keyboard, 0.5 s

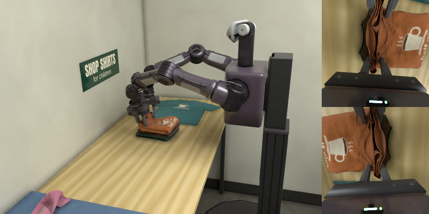R -80 688 1710, 9 97 -22, -92 17 36, 27. L -128 687 1590, 22 97 10, 92 -17 -36, 27. Base. Camera 1539, -1 35 94, 100 4 0

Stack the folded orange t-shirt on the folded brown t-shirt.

R> a10 r1 w4 i1 j3 z5 L> a10 r1 w4 i1 j3 z2
